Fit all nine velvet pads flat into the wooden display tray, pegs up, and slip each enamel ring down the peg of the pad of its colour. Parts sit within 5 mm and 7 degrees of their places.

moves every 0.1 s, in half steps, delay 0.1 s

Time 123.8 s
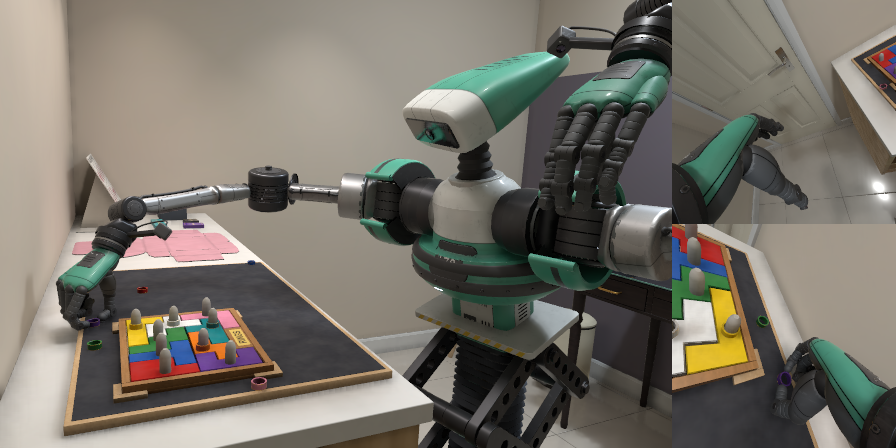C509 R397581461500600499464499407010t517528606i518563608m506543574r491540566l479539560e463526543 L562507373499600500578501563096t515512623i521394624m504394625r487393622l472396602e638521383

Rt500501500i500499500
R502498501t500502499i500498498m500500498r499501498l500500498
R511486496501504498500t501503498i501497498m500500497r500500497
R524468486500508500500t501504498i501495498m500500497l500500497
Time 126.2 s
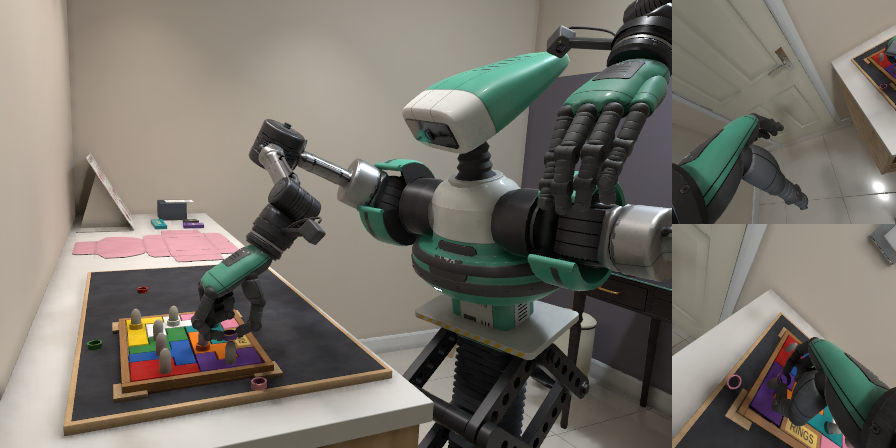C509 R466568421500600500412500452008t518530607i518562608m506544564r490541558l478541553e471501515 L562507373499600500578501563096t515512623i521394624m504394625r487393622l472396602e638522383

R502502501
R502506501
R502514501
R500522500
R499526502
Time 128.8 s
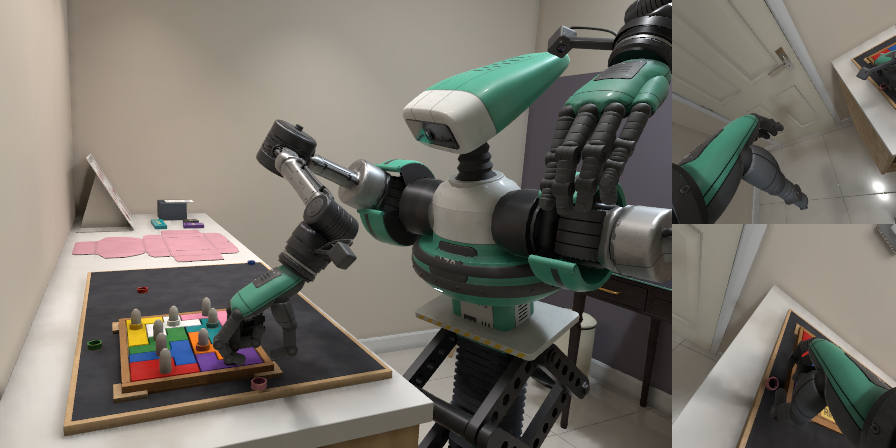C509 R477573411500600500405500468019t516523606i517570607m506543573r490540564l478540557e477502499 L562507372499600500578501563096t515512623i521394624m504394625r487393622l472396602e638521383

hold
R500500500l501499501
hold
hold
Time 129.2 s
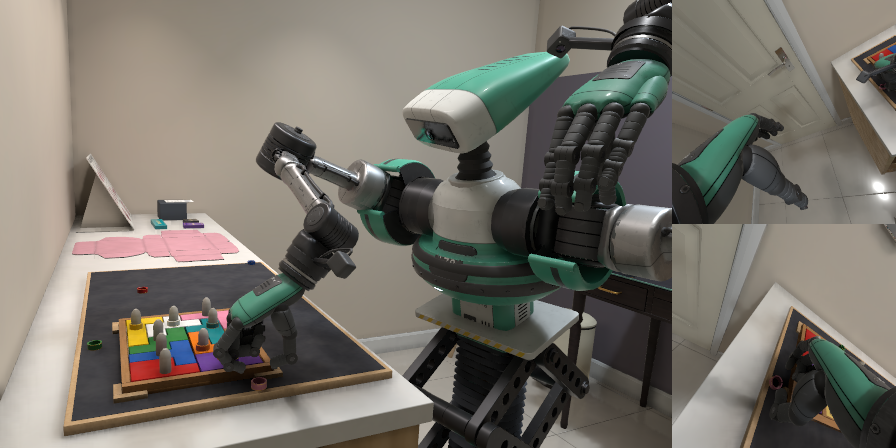C509 R478576411500600500405500468019t516523606i517570607m506544574r490540566l478540559e477503498 L562507373499600500578501563096t515512623i521394624m504394625r487393622l472396602e638522383

R499506502
R500512500
R500522500
R500524500t500502500i500498500
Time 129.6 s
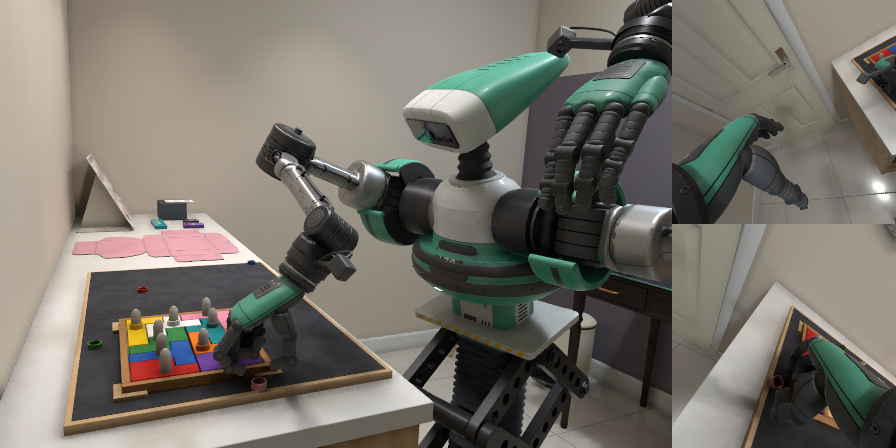C509 R477577411500600500405500468019t516523606i517570607m506544574r490540566l479539559e477504498 L562507373499600500578501563096t515512623i521394624m504394625r487393622l472396602e638522383

R500522500t501505500i501495500
R500514500
Ri501495500
Rt500502500i500495500
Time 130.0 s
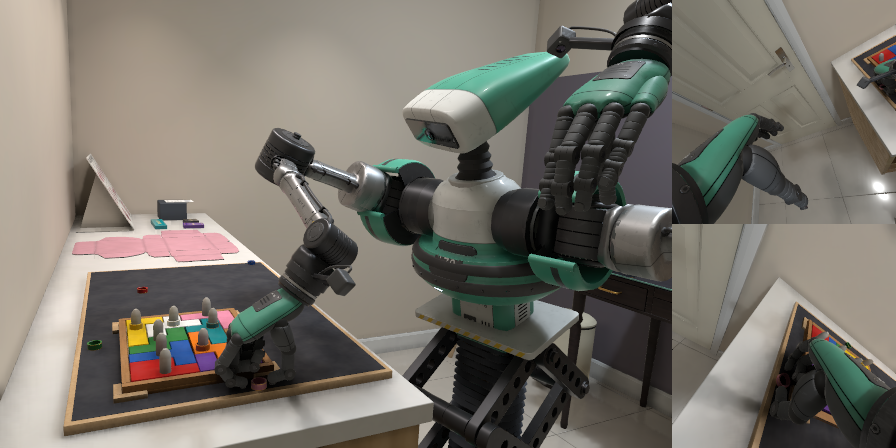C509 R478581411500600500405500468013t517527606i518567607m506544574r490540566l479539559e477506497 L562507373499600500578501563096t515512623i521394624m504394625r487393622l472396602e638522383

hold
Rt500502500i500495500
Rt500501500i500499500
Ri500498499m500500499r500500499
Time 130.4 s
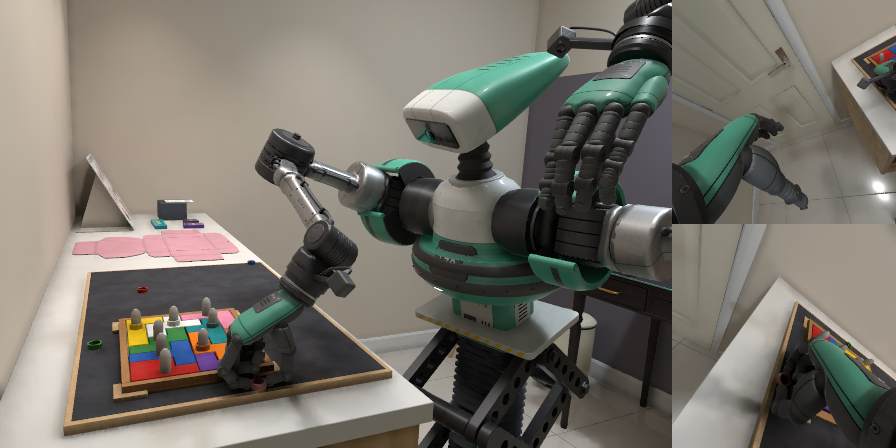C509 R478581411500600500405500468009t517528606i518562608m506544574r490540566l479539559e477506497 L562507373499600500578501563096t515512623i521394624m504394625r487393622l472396602e638522383

R500498500t501502499i501497498m500500497r500500497l500500497
R500486500
R499466502t501504499i501496499m500500497r500500497l501500497
R495442511500494500500t500503499m500500497r500500497l501501498
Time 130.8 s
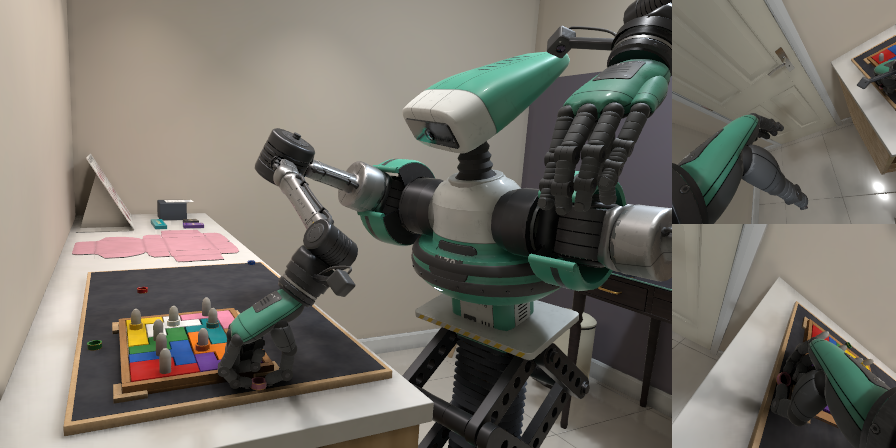C509 R477581411500600500405500468008t518529606i518562607m507544572r490540564l479539557e477506497 L562507372499600500578501563096t515512623i521394624m504394625r487393622l472396602e638522383

R487426525500488500500m500500497l501501498
R473440551500474500500i500495498m500500497r500500497l500500498e474470583
R459462576500460500500m500500497l500500498e464482615
R448484597500450500500e458504648
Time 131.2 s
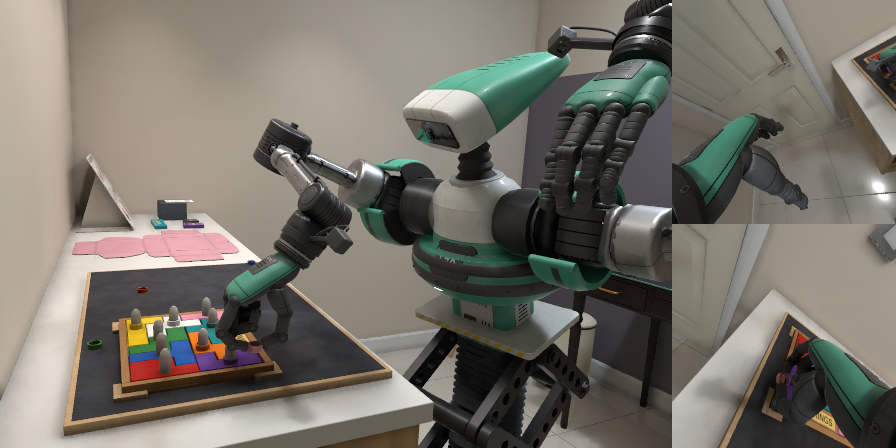C509 R475568416500600499409500459007t518530606i518562608m507544568r490540561l479540554e474500507 L562507372499600500578501563096t515512623i521394624m504394625r487393622l472396602e638522383

R440494609500444500500m500500497r500501498l500501499e467522663
R436500614501442498500e482536667
R436500614501440498500e499550664
R436500614500440500500e515556647
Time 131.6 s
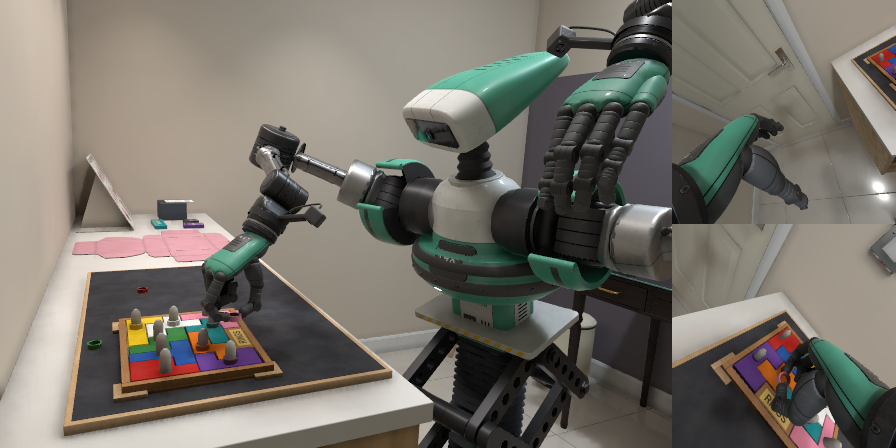C509 R463566437500600499431500428007t518530607i518562608m507544565r490540558l478541553e467503539 L562507373499600500578501563096t515512623i521394624m504394625r487393622l472396602e638521383

R437500612500442500500m500501500r500502499l500500499
R443502599500448500500
R450504583502456501500
R467508555502468501500
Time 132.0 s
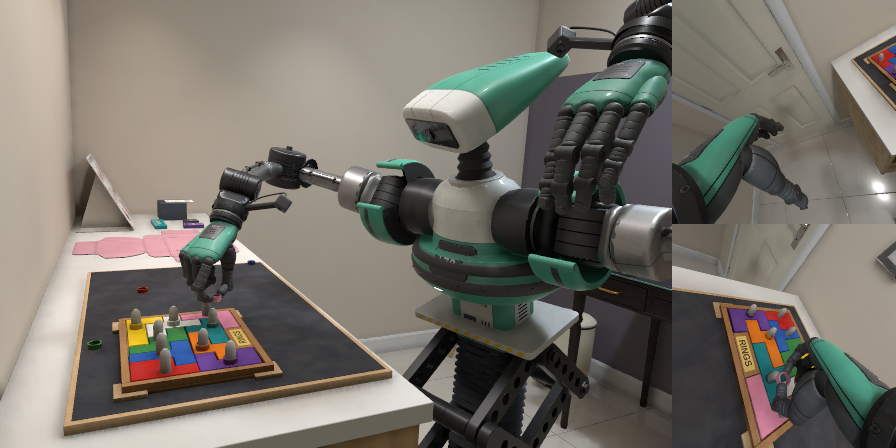C509 R450566460501600499465499406008t518530607i518562608m507544565r490542557l478541552e472515567 L562507373499600500578501563096t515512623i521394624m504394625r487393622l472396602e638522383

R482510531502482501500
R492508512502492501500
R498502504
hold
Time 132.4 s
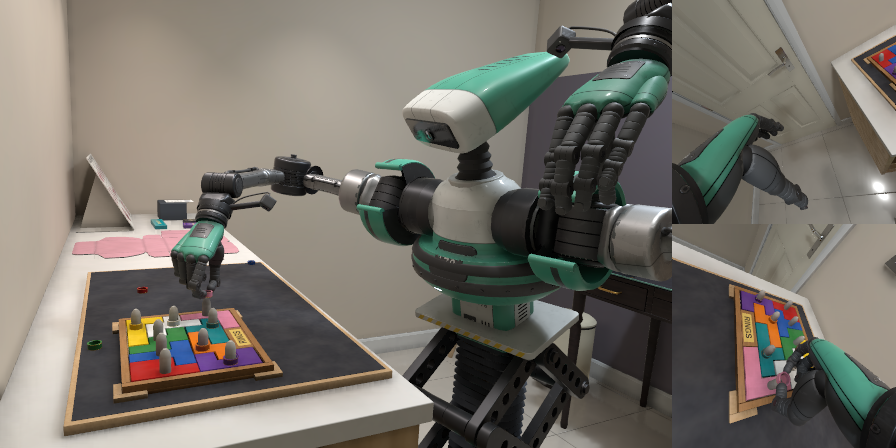C509 R445568468500600500480500402008t518530607i518562608m507545565r490542557l478541552e474519572 L562507373499600500578501563096t515512623i521394624m504394625r487393622l472396602e638522383

hold
R499502502
R499506502
R499514502
R499520502
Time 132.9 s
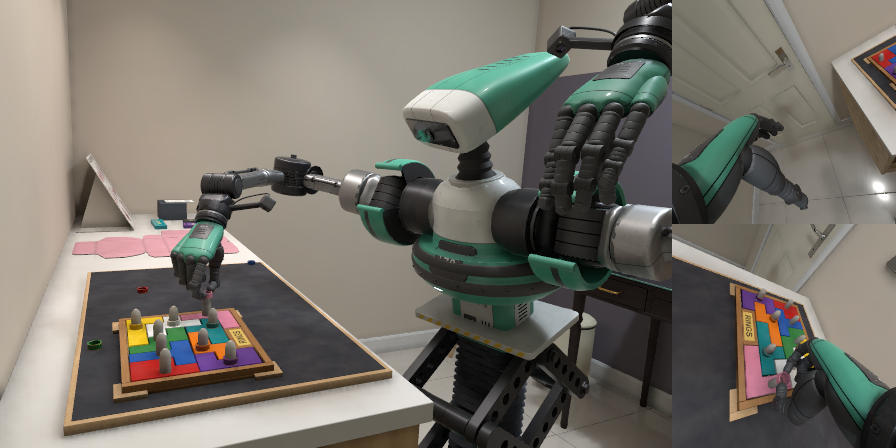C509 R445569468500600500480500402008t518530607i518562608m507545565r490542557l478541552e474519572 L562507373499600500578501563096t515512623i521394624m504394625r487393622l472396602e638522383

R502524501
R502526501
R500526500
R500522500
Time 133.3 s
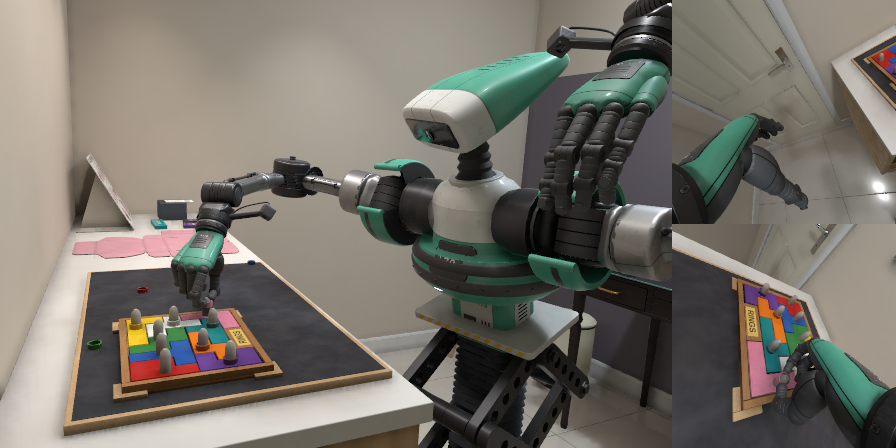C509 R445573468500600500480500402008t518530607i518562608m507545565r490542557l478541552e474521572 L562507373499600500578501563096t515512623i521394624m504394625r487393622l472396602e638522383

R500514500
R500508500
R500504500
hold
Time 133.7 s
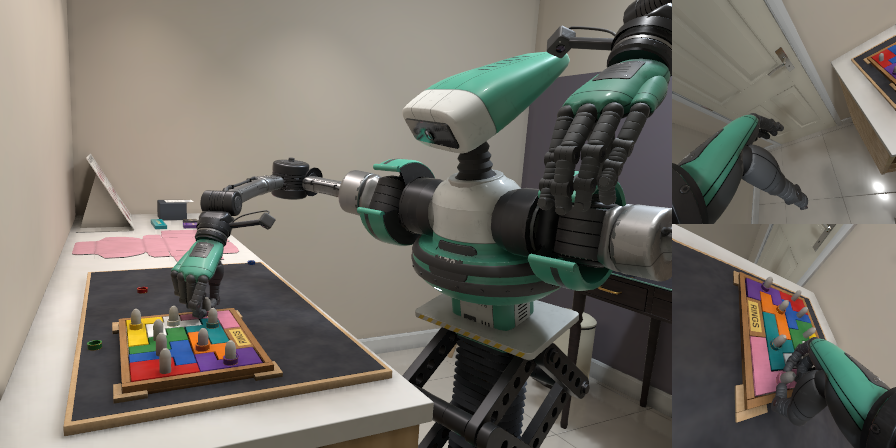C509 R445577468500600500480500402008t518530607i518562608m507545565r490542557l478541552e473521572 L562507373499600500578501563096t515512623i521394624m504394625r487393622l472396602e638522383

Rt498501499i501496499l501500501
Ri501496498m500500501r500500501
Rt499501499i501497499l500500501
Rt500501500i500499500l499500500
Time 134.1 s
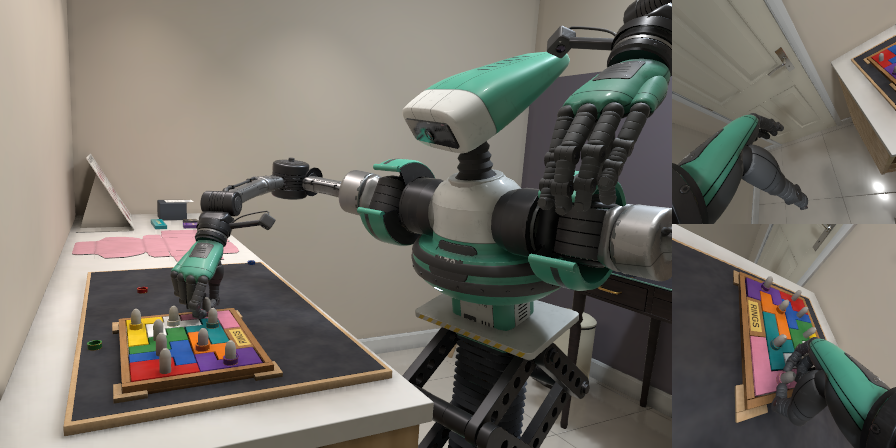C509 R445577468500600500480500402008t517530607i518562608m507545564r490542557l479541552e473521572 L562507373499600500578501563096t515512623i521394624m504394625r487393622l472396602e638522383

R500502500t501500500i500501500m500501500r500500499
Rt501498500m500500499l500500499
R500498500t500497500i499502499m500499500
R500484500t500497501i499503500m500499500
R500468500t500494501i499507500m500500502r500500501l501500501e500488504
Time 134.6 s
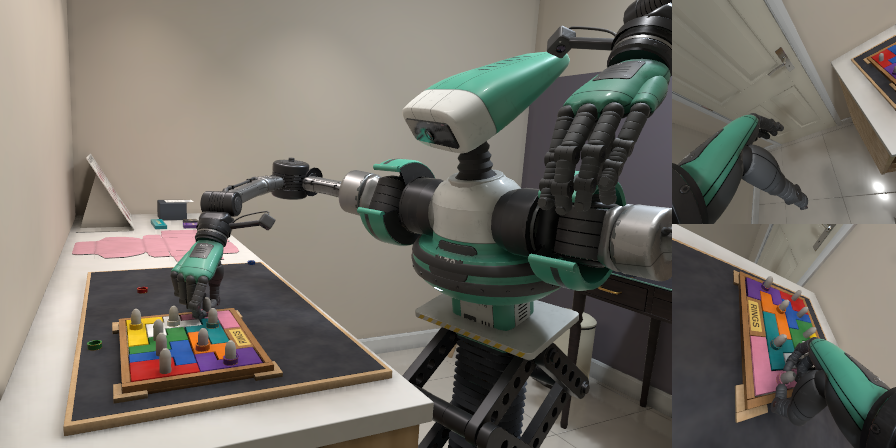C509 R445577468500600500480500402011t518529607i518563608m507545564r490542557l478541552e473521572 L562507373499600500578501563096t515512623i521394624m504394625r487393622l472396602e638522383

R500450504t499495500m500499505r500499502e506486505
R501444512t499497499m500500506r500498506l501499505e509490510
R501460533m500500506
R501482557m500500505l500499503
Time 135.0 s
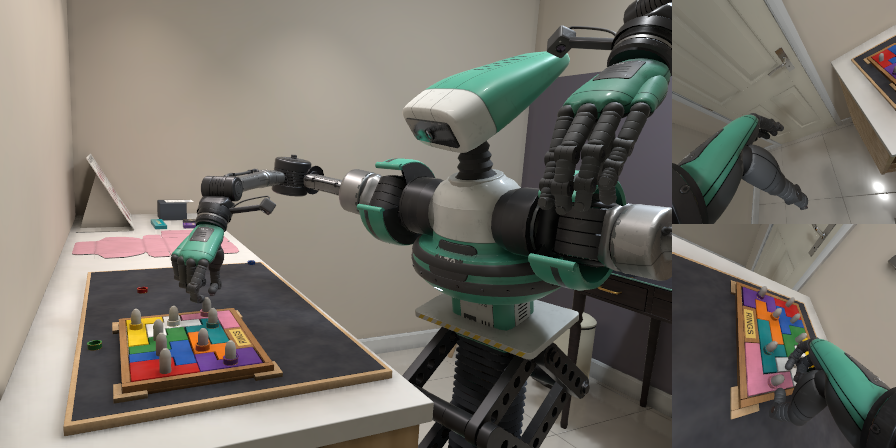C509 R445568469500600500480500402019t517523607i517570608m507544569r491541560l479540554e474519573 L562507373499600500578501563096t515512623i521394624m504394625r487393622l472396602e638521383

R501496586r500500502l500500502
R502498604r500500502l500500502
R502500613m500500501
R503500615r500500502l500500502e573560561
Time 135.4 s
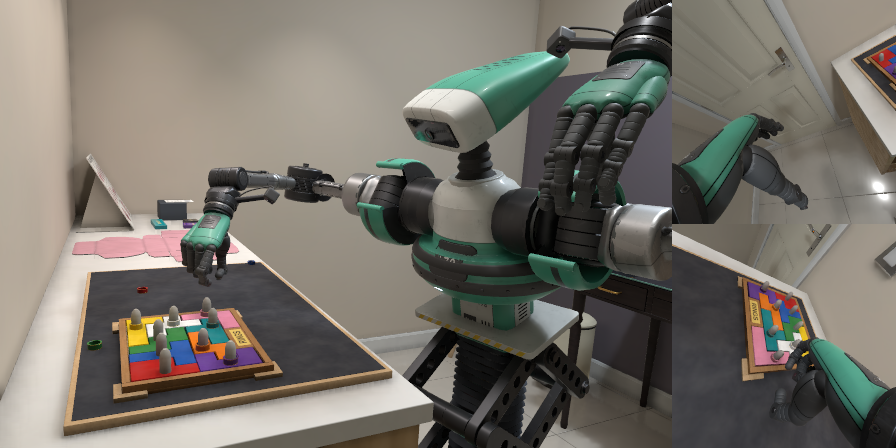C509 R445566485500600500480499402019t517523606i517570608m507544573r491540564l479540558e483526585 L562507373499600500578500563096t515512623i521394624m504394625r487393622l472396602e638521383

R503500615e575560553
R503500615e573558542
R502500617e569552531
R502498617
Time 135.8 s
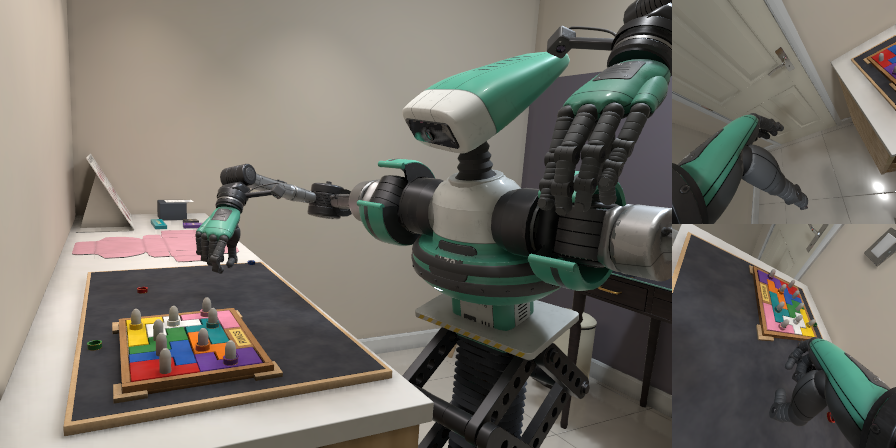C509 R446566509500600499480499402019t517523606i517570608m507544574r491540566l478540559e499539597 L562507373499600500578501563096t515512623i521394624m504394625r487393622l472396602e638522383

R501500616
R501500615
R501500616e551530509
R502498617e542528504
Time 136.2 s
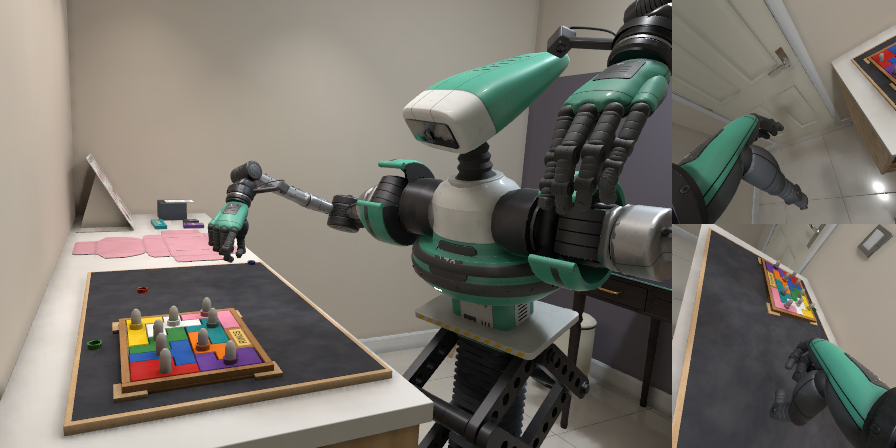C509 R446566533499600499480499402019t517523606i517570608m507544574r491540566l478540560e513547601 L562507373499600500578501563096t515512623i521394624m504394625r487393622l472396602e638522383

R502500617e536520503
R501500616e529508504
R501504616e523506503
R500508614e518500504
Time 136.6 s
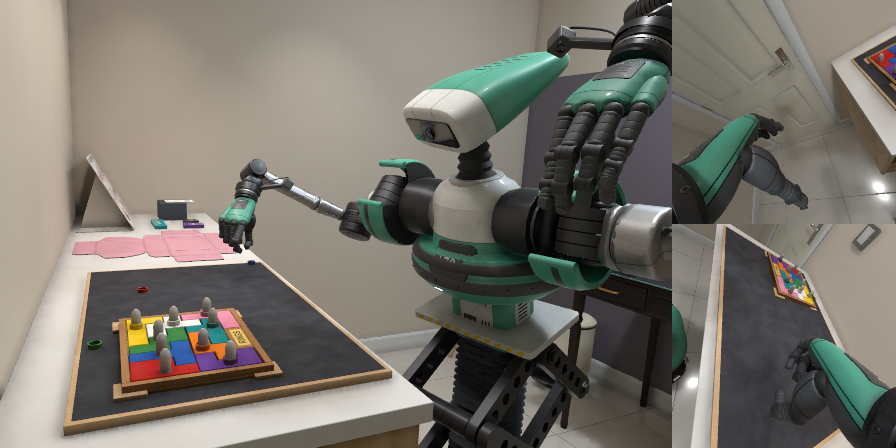C509 R447566557499600499480499402019t517523606i517570608m507544574r491540566l478540560e521552602 L562507373499600500578501563096t515512623i521394624m504394625r487393622l472396602e638522383

R502526604e519504502
R501540586e520496504
R500542559e518484508
R501532533e515486507
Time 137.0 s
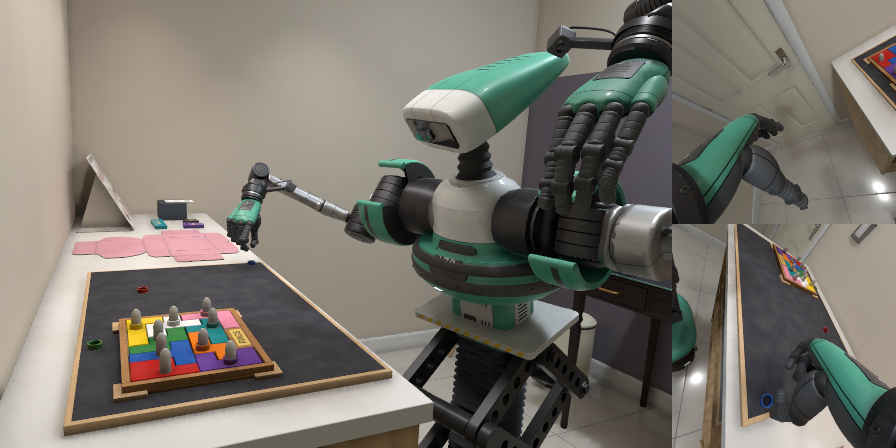C509 R447571578500600499480499402019t517523606i517570608m507544574r491540566l478540560e525553603 L562507373499600500578501563096t515512623i521394624m504394625r487393622l472396602e638521383

R501516513
hold
hold
hold
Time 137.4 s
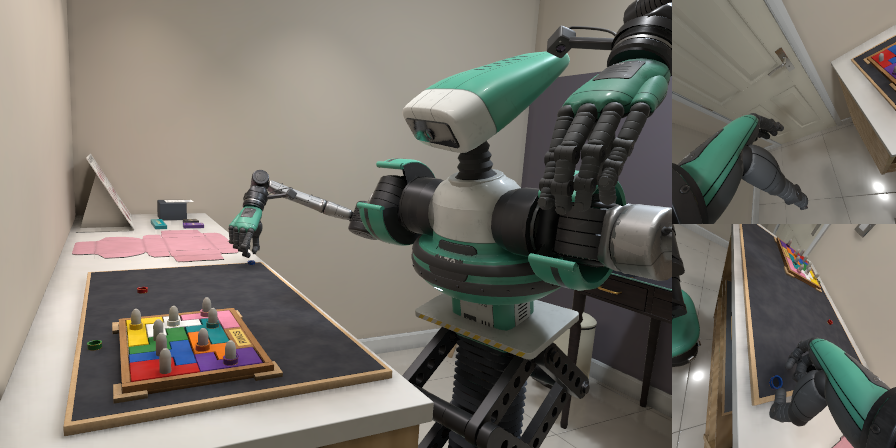C509 R447576582500600500480500402019t517523606i517570608m506544574r491540566l478540560e527551603 L562507373499600500578501563096t515512623i521394624m504394625r487393622l472396602e638521383

hold
R500506500
R500512500
R500520500
R500524500t500503500i500497500
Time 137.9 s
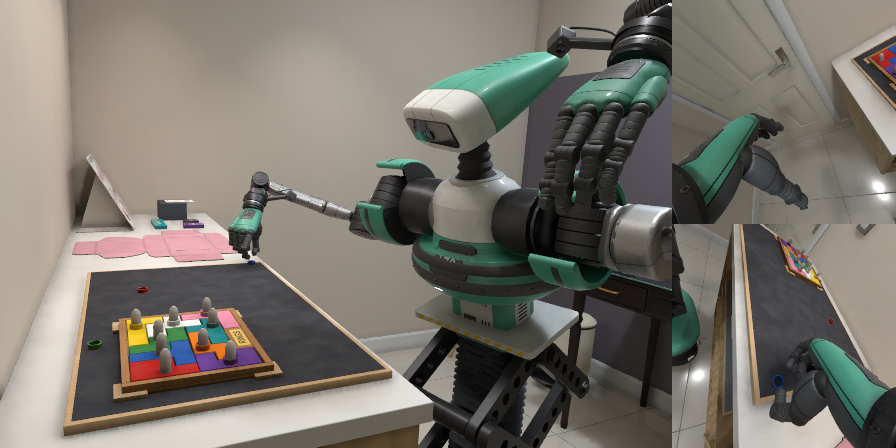C509 R447577582500600500480500402019t517523606i517570608m506544574r491540566l478540560e527551603 L562507373499600500578501563096t515512623i521394624m504394625r487393622l472396602e638521383

R502522501t501505500i501494500
R502516501
R500508500i501494500
Rt500502500i500494500
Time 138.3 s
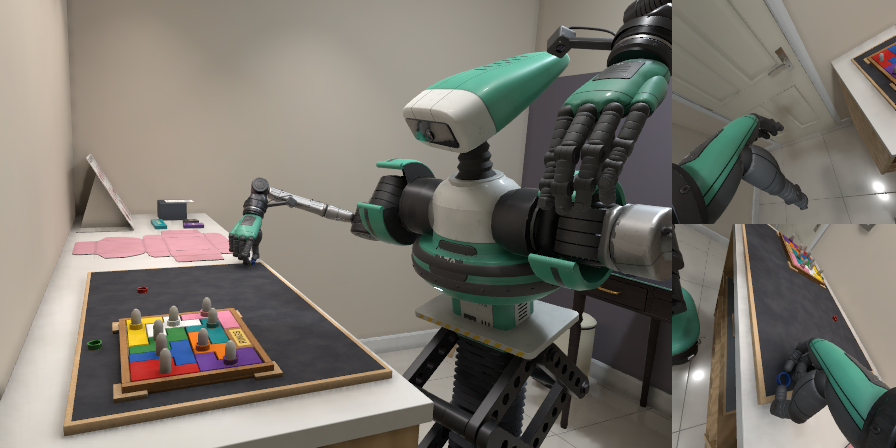C509 R447581582500600500480500402012t518527607i518565608m507544574r491540566l478540560e529552603 L562507373499600500578501563096t515512623i521394624m504394625r487393622l472396602e638521383

Ri500494500
Ri500499500
Rt500501499i501498498
Rt500503498i501497497m500500497r500500497l500500497
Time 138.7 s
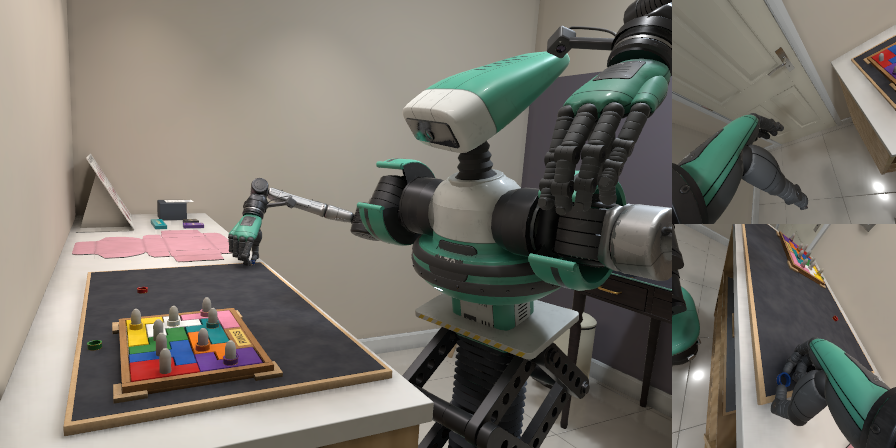C509 R447581582500600500480500402009t517528607i518561609m507544574r491540566l478540560e528552603 L562507373499600500578501563096t515512623i521394624m504394625r487393622l472396602e638521383

R501498498l501500497
R500486489t500504499i500495499m500500497
R498468475t500503499m500500497r499500497l501501498
R497446453m500500497l500500498
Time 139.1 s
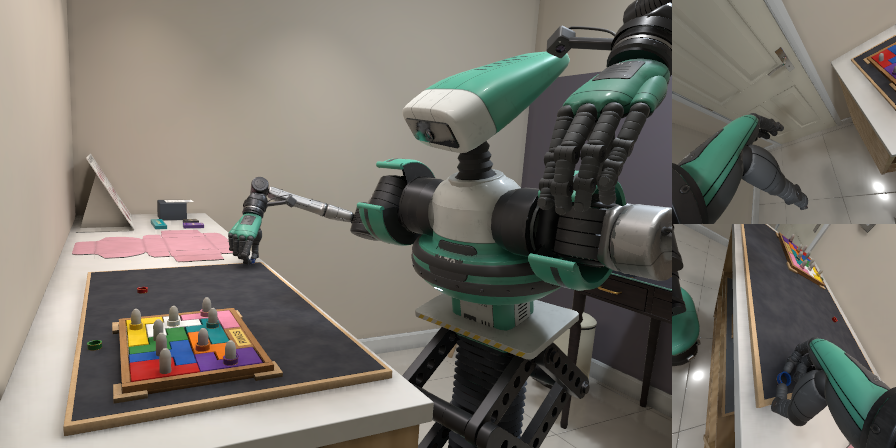C509 R447580581500600500480500402008t518530606i518561608m507544571r491540563l479540557e528552603 L562507373499600500578501563096t515512623i521394624m504394625r487393622l472396602e638521383

R497434433i501494497m500500497r500500497l500500498e476490500
R495440412m500500497r500500497l500500498e472492499
R494456401498500499500e469492497
R494476395m500500497r500501498l500501498e469490497
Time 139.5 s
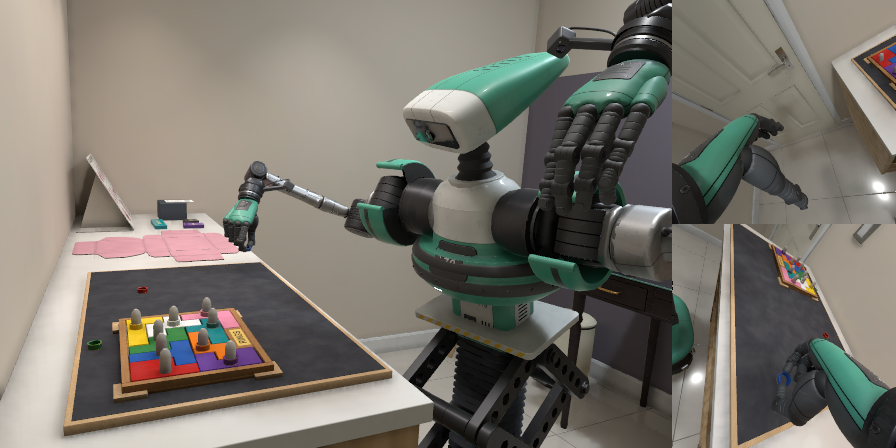C509 R446568565500600500480500402007t518530607i518562609m507544567r490540559l479540554e524550603 L562507373499600500578501563096t515512623i521394624m504394625r487393622l472396602e638522383

R495494393e469492495
R494500390
R495498388m500501499r500501499
R495502388
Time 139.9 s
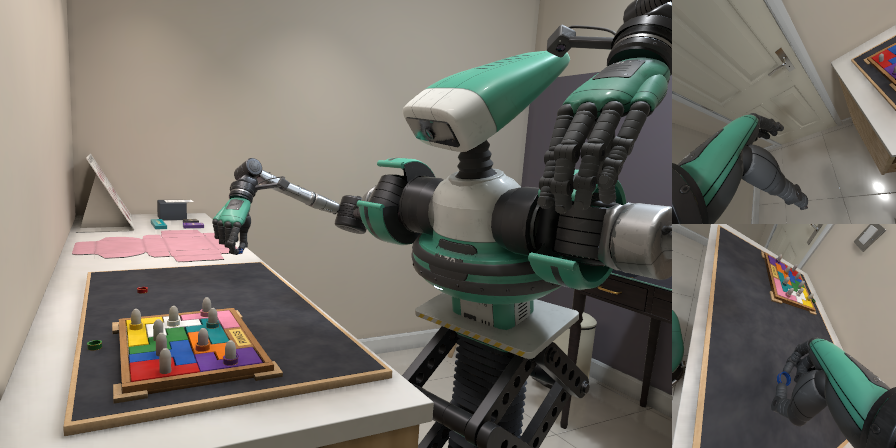C509 R445566543500600500480500402007t518530607i518562609m507544565r490541558l478541553e517547602 L562507373499600500578501563096t515512623i521394624m504394625r487393622l472396602e639521383

R494502390
R492500389e442474483
R494500390e436470476
R494500390e432464470
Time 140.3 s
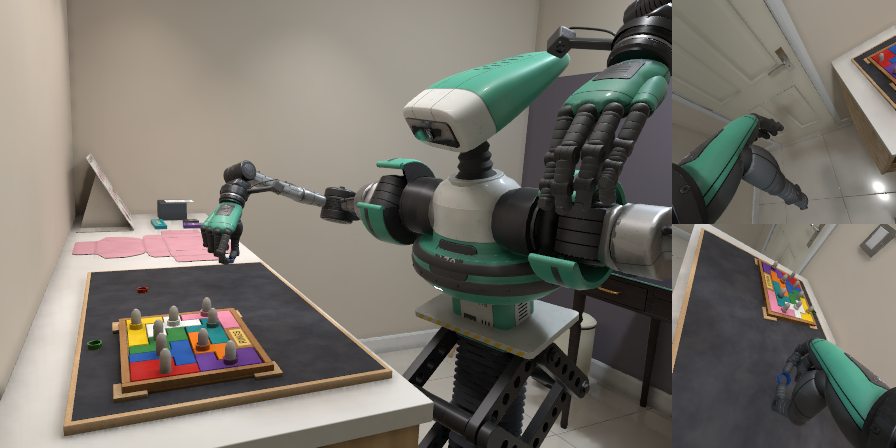C509 R444566520501600500480500402008t518530607i518562609m507545564r490542558l478541553e506541600 L562507373499600500578501563096t515512623i521394624m504394625r487393622l472396602e639521383

R494500390
R494502390
R492498389
R492500389
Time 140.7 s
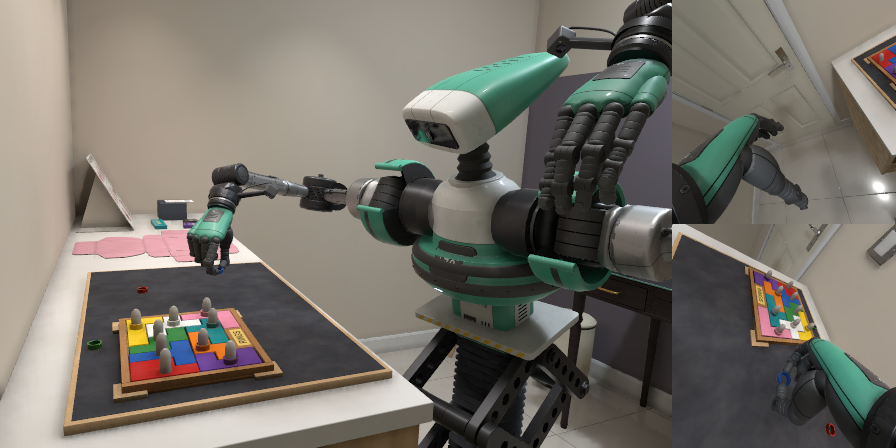C509 R443566497501600500480500402008t518530607i518562609m507545564r490542558l478541552e491532592 L562507373499600500578501563096t515512623i521394624m504394625r487393622l472396602e638522383

R492500389
R492500389e436454423
R492500389e443456417
R492500389e449458409
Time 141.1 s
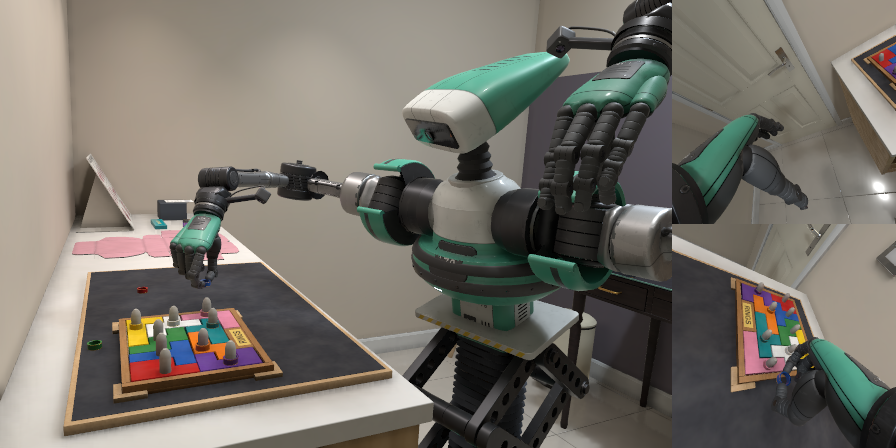C509 R442566474501600500480500402008t518530607i518562609m507545564r490542558l478541552e477523578 L562507373499600500578501563096t515512623i521394624m504394625r487393622l472396602e638522383

R492502389e456464406
R491498389
R492500389499500502500
R492500389
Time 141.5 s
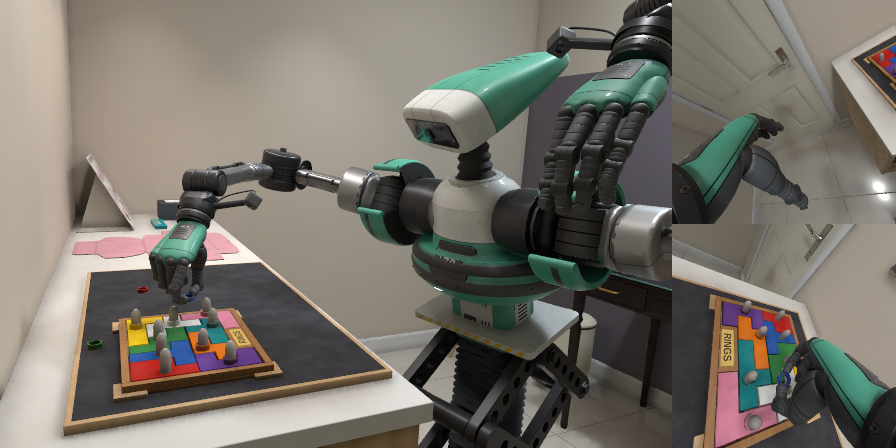C509 R441566451501600500480500402008t518530607i518562609m507545564r490542558l478541552e468515558 L562507373499600500578501563096t515512623i521394624m504394625r487393622l472396602e638521383

R493500392
R493500403e492488405
R494504421
R492506448
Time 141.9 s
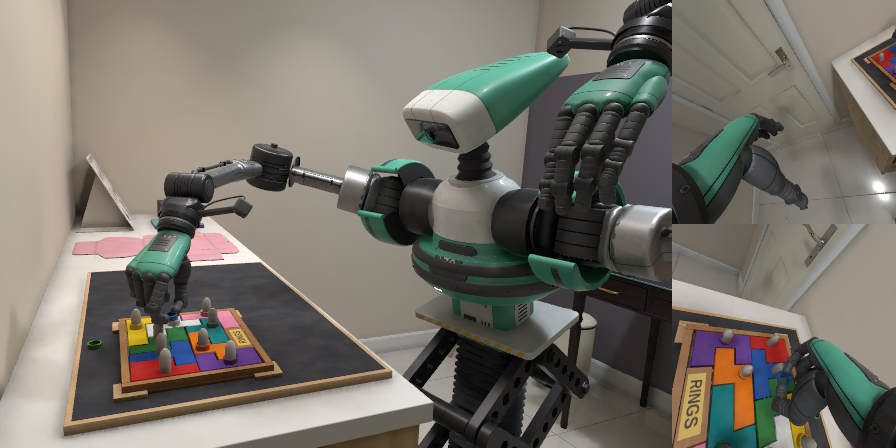C509 R440566430501600500480501402008t518530607i518562609m507545564r490542558l478541552e464512537 L562507372499600500578501563096t515512623i521394624m504394625r487393622l472396602e638522383

R495510472
hold
hold
hold
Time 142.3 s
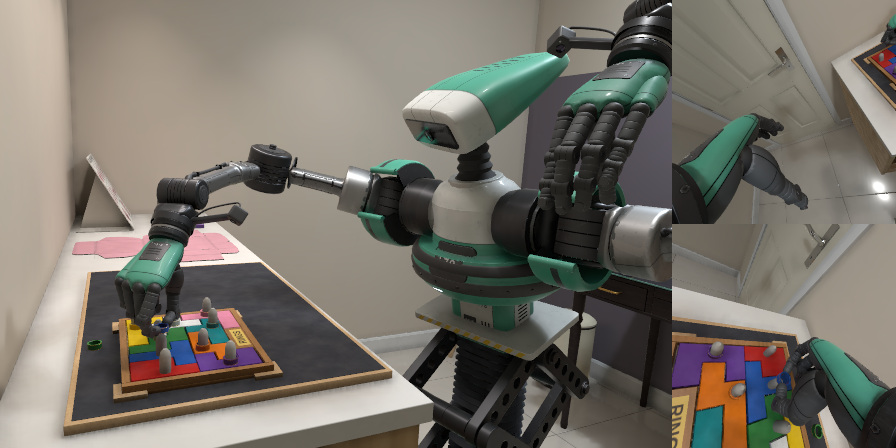C509 R440568424501600500480500402008t518530607i518562609m507545564r490542558l478541552e464513529 L562507373499600500578501563096t515512623i521394624m504394625r487393622l472396602e638522383

hold
R500502500
R499506502
R499514502
R499520502
